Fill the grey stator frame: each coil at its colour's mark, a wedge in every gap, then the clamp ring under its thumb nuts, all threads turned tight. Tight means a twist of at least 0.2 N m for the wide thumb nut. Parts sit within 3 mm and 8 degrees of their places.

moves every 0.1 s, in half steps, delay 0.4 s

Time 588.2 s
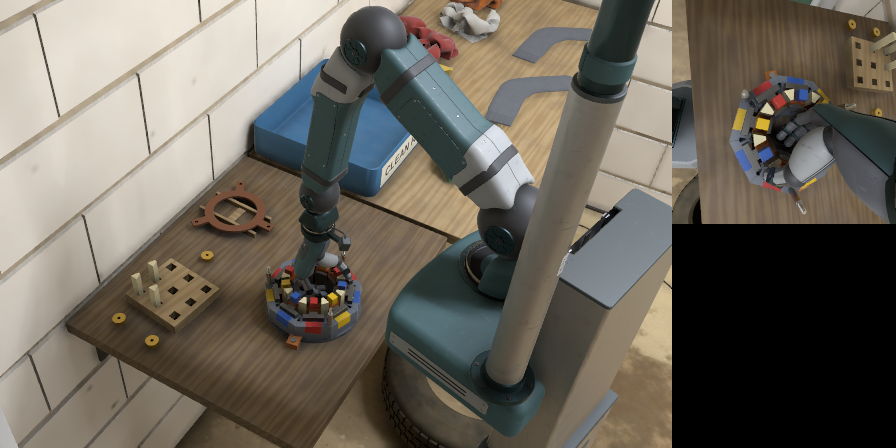C543 R513786514559580514422560482047t515516625i524577625m506577625e521641503

hold
hold
hold
R498498501
R494498500500498500500
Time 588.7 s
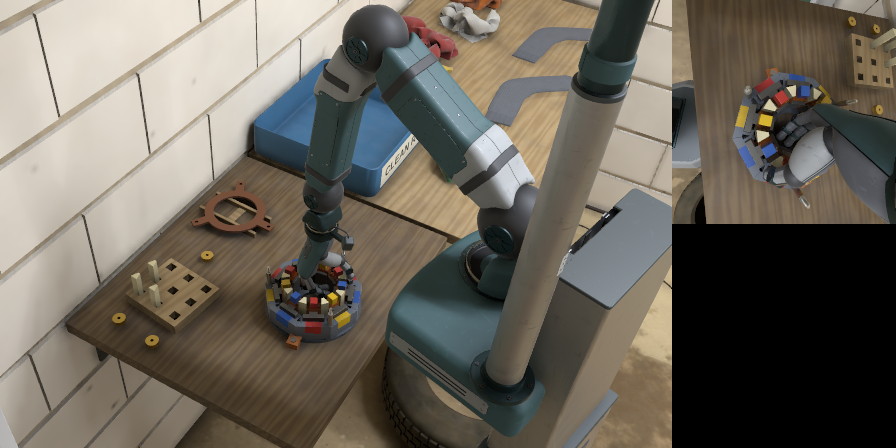C543 R514786514559580513422560483046t515516624i524577625m506577625e522641503

R490500497
R492500498500498500500
R498500499
R508500502500502500500
R513500504500504500500
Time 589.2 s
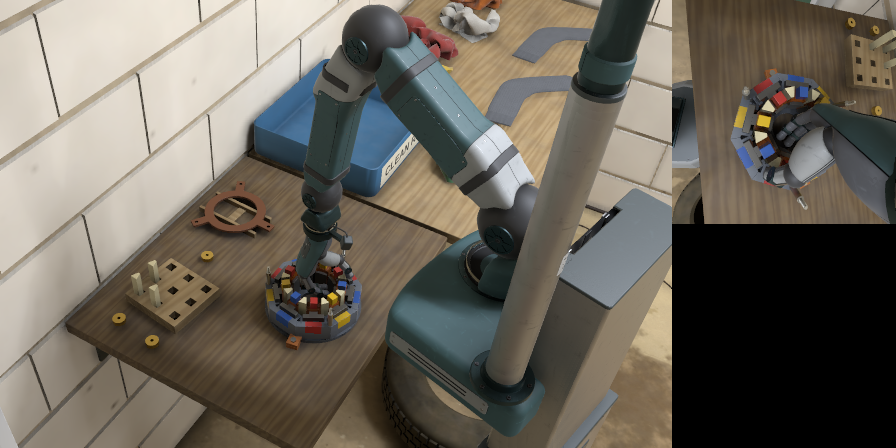C543 R513786514559580513422560482046t515516624i524577625m506577625e522641503

R511500503
hold
hold
hold
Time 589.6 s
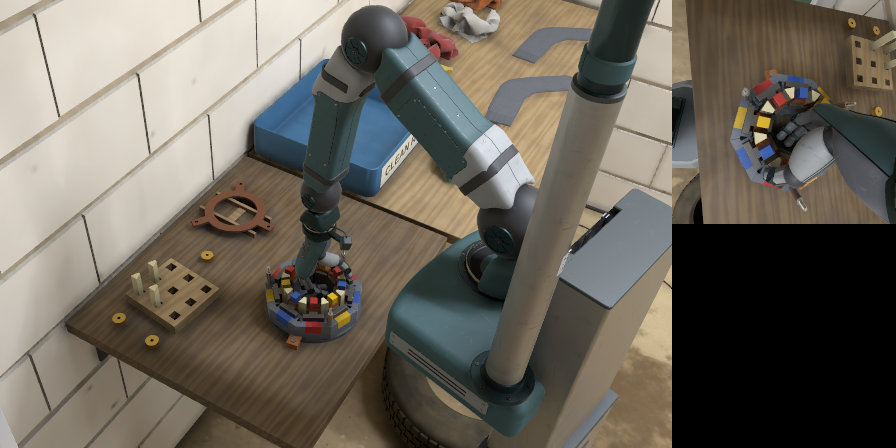C543 R514786514559580513422560483046t515516625i524577625m506577625e521641503

hold
R500490500
R500480500
R500466500
R500458500
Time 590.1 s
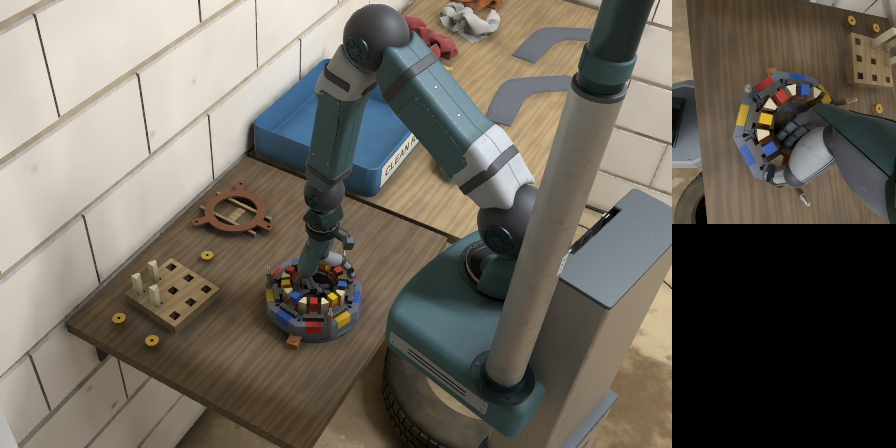C543 R515786515559580513422560483046t515516625i524577625m506577625e522641504

R500462500
R500472500
hold
R500496500
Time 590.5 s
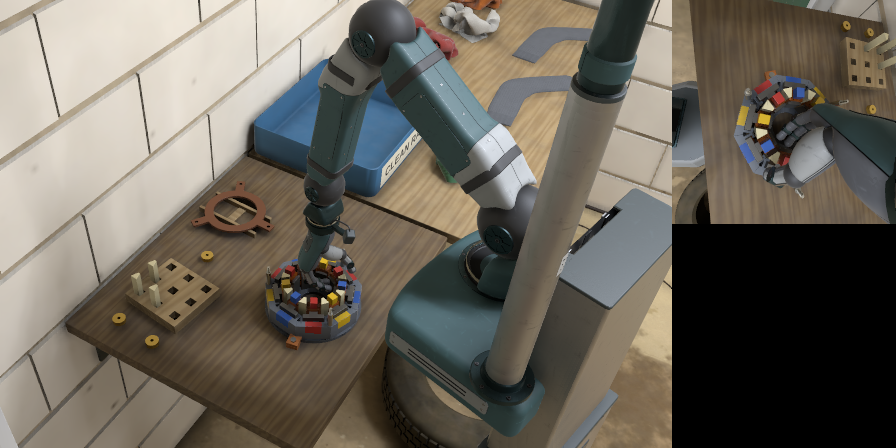C543 R515781515559580513422560483046t515516625i524577625m506577625e524638502

hold
hold
R481476501500514500500t500506500i500490500m500490500
R456454499500532500500
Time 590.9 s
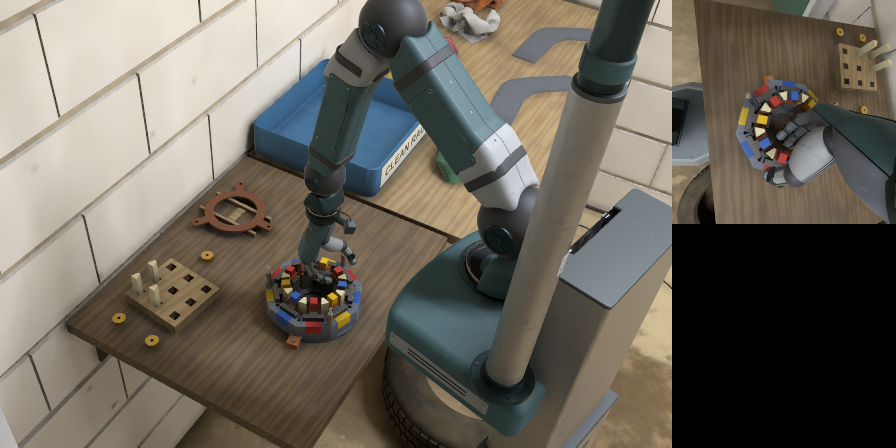C543 R515776515559580513422560483046t515516625i524577625m506577625e527633500

R420452497500558500500i500494500m500495500
R392466497500580500500t500505500i500497500m500497500
R376482496500594500500t500504500i500498500
R374494495500600500500t500505500
R376500494500602500500t501507498i499496499m500496499
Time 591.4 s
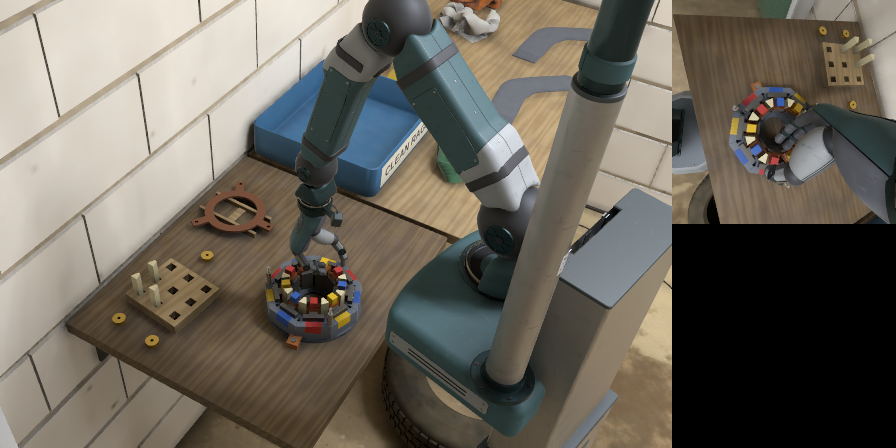C543 R509770514560580503420560496033t515521625i524569626m506569625e528630497

R379502493500602500500t500501500i500499500m500499500
R380502491502602501500t499500500i500501500
R380506489502600501500t499498501
R381526487501600502500i500501500m500501500
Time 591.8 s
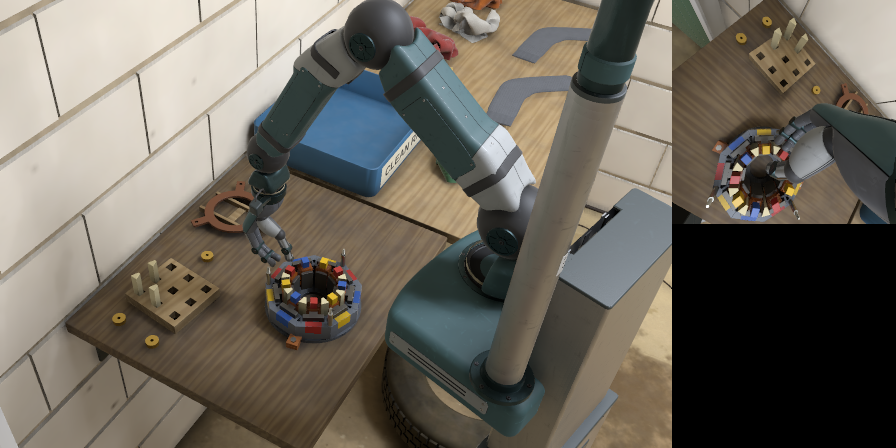C543 R482767511549579464436561547026t515526625i524567626m506567625e522634494

R381546485501600502500
R384544484502598501500
R388530483500594500500
R414514487501572502500
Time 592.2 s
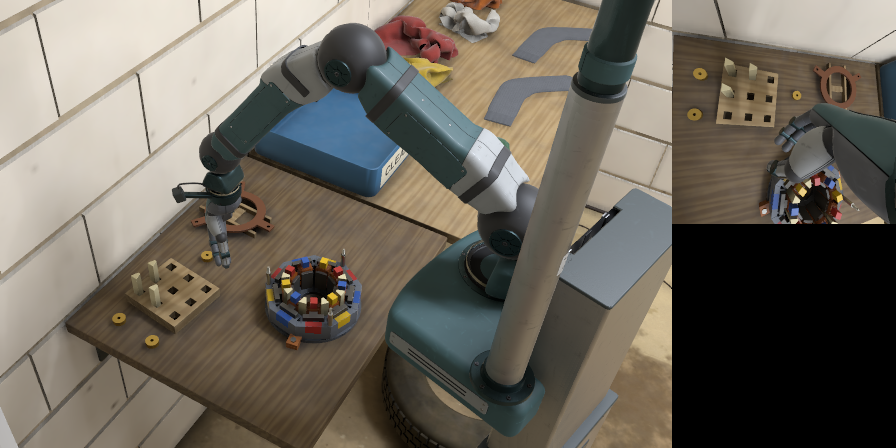C543 R455768508513580441484561578025t515527624i524567625m506566625e513643492

R445506490501548502500
R474500496499526502500
R492500500
hold
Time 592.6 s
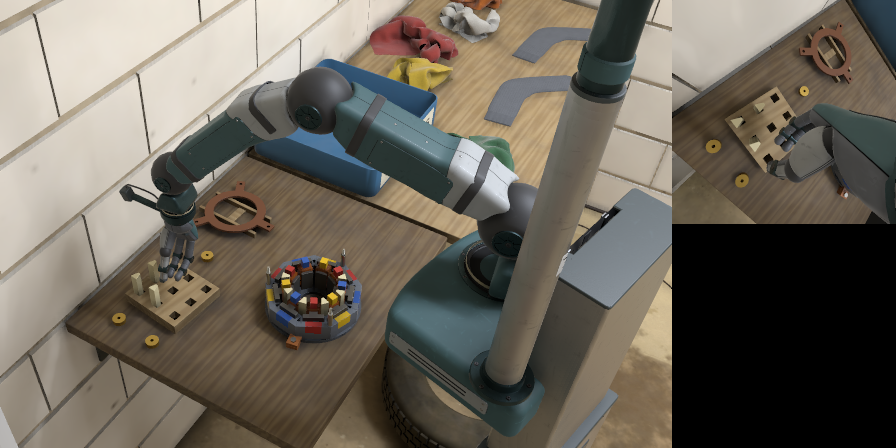C543 R430776505474580446537560571025t515527625i524567625m506567625e502659488

hold
hold
R500506500500498500500
R499516502
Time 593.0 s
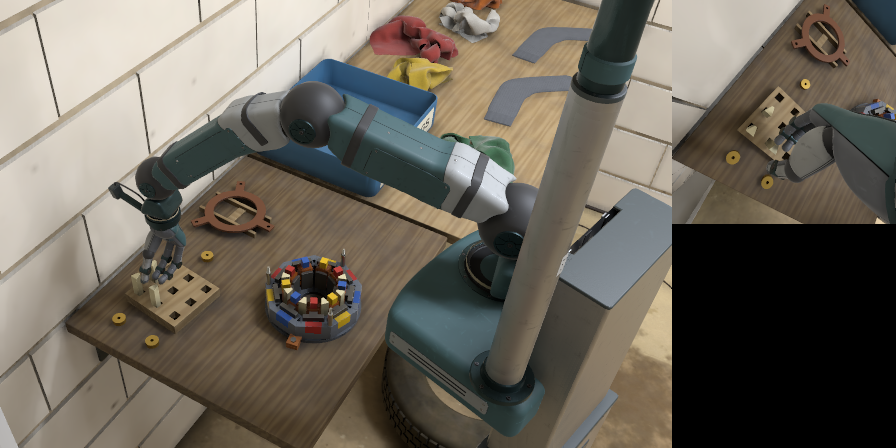C543 R424776504465580451547560564025t515527625i524567625m506567625e500664486

R499528502
R500534500
R501530498
R500520500t500506500i500495500m500495500
R501510502
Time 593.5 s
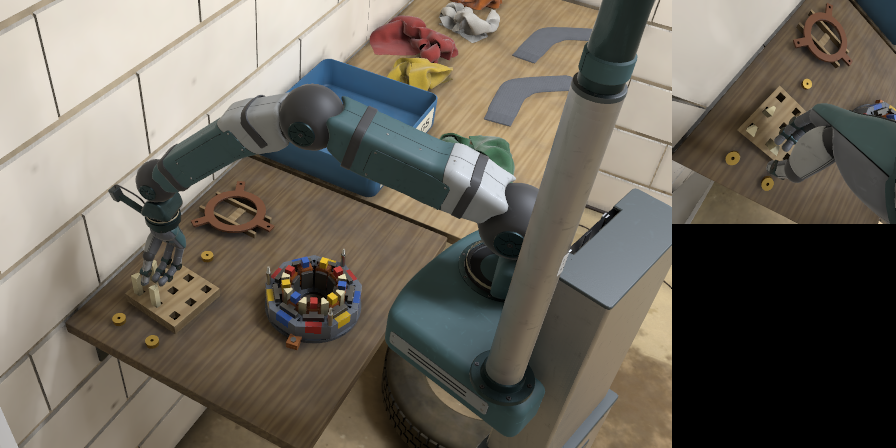C543 R424778505465580451547560565025t515527625i524567625m506567625e499665486

R503504505t500506500i500495500
Rt500506500i500495500m500495500
Rt500505500i500495500m500495500
Rt500500499i500495500m500495500
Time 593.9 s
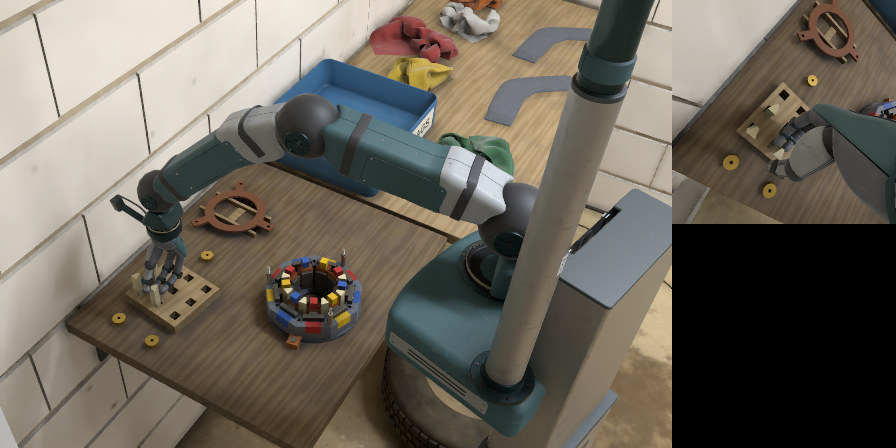C543 R424784505465580451547560565021t515529625i524565625m506564625e498670487

Ri500494500m500495500
Rt500500499i500494499m500494499
Ri500493500m500494500
Rm500494500
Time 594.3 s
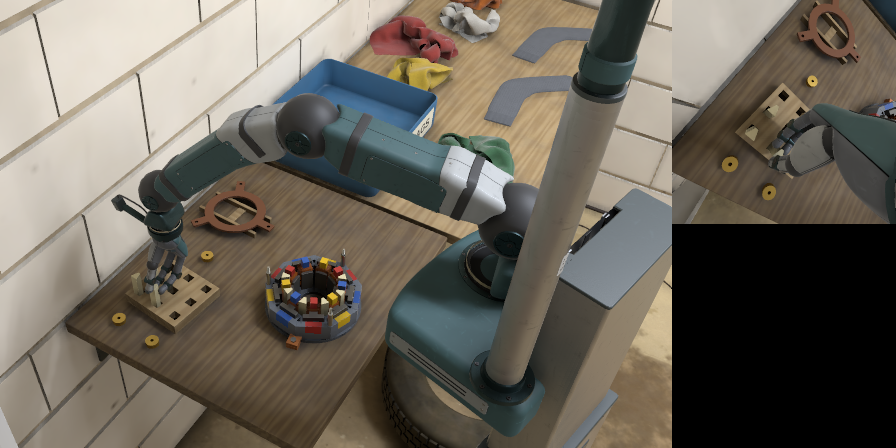C543 R425784505465580451547560565011t515533625i524559626m506560626e498670487

Rt500505499i499497499m500498499
R500498500t500506499i498498498m500499498
R500490500i499499498
R500482500
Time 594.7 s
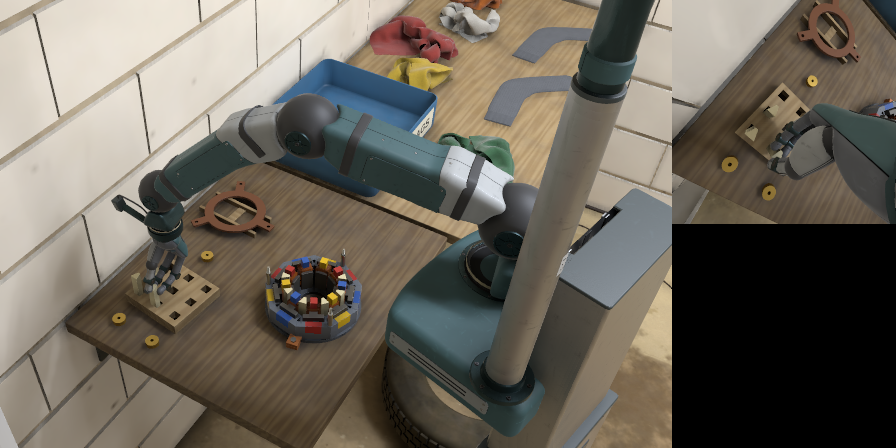C543 R425784505465580451547560565009t515530625i525554627m506555626e498670487

R500472500
R502466501500498500500
R511462503500488500500
R527456508500472500500
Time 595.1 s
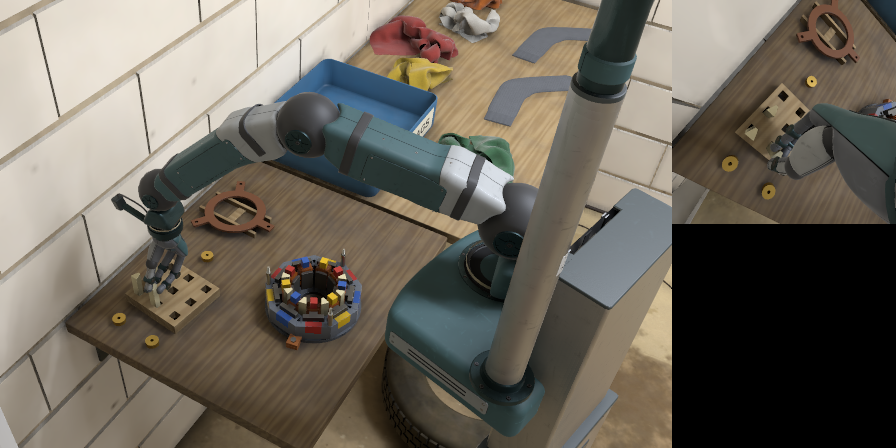C543 R425783505465580451547560565008t515531625i524553626m506555625e499669487

R552434516500444500500
R575412523500420500500
R588414527500404500500
R592430526501396498500
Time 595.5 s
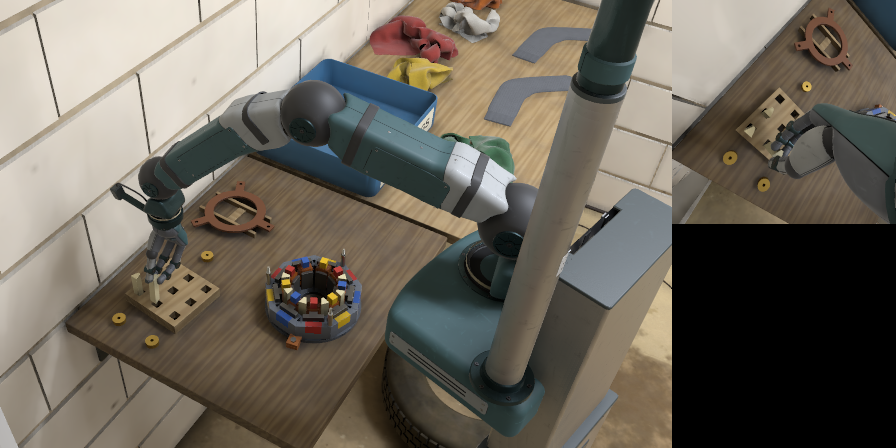C543 R426775505468580449543560568008t515532625i525554625m506555625e500664487

R592460521501394498500
R592484520501392498500
R595498518501392498500
R595500516499392498500
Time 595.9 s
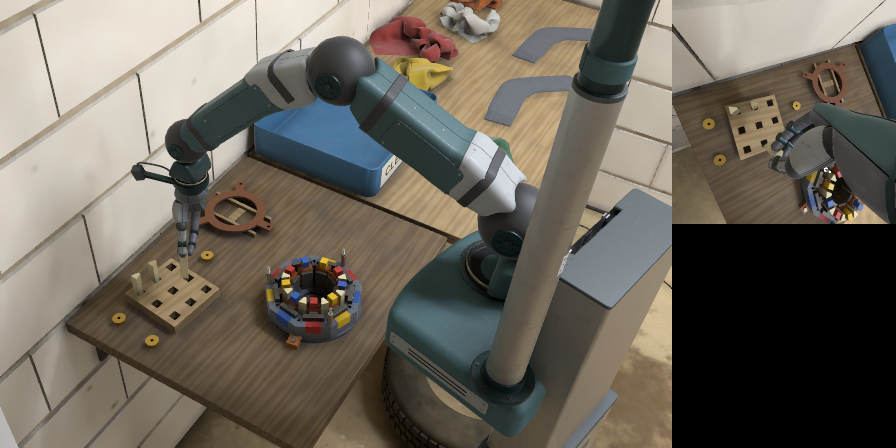C543 R443759510501580440497560580008t515532625i525554625m506555625e509647489

R596500514499390498500
R598498513500390500500
R601498512500390500500
R605500513500392500500
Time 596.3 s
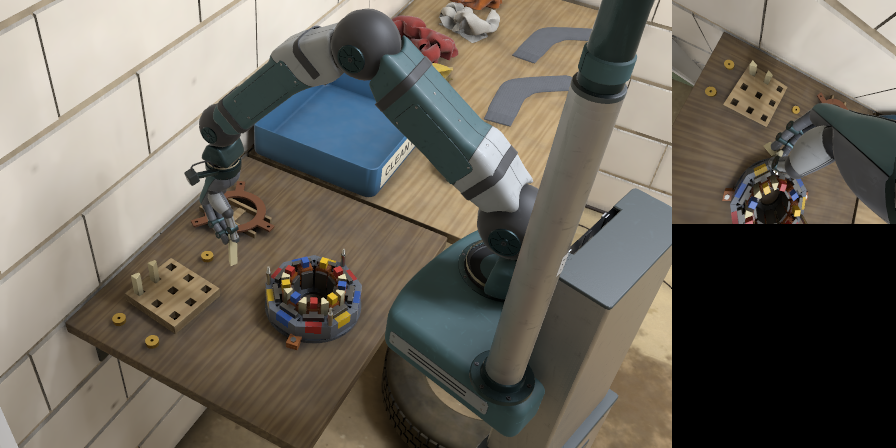C543 R465756514543580458442560556008t515532625i525554625m506555625e518637492

R605508513501392498500
R605516513499396498500
R598530513499408498500
R584542513500422500500
